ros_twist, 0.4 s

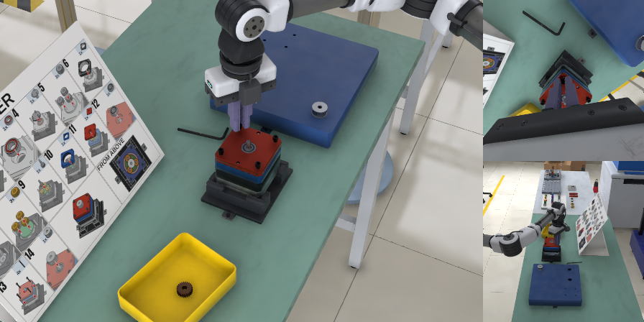R 747 221 120, 0 1 -100, -46 -89 -1, 9. Camera 204 979 1024, 39 -55 -73, -81 -59 1

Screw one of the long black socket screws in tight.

twist: {linear: {x: 0.000, y: 0.000, z: 0.000}, angular: {x: 0.00, y: 0.02, z: -2.03}}
gripper: {position: 0.000}
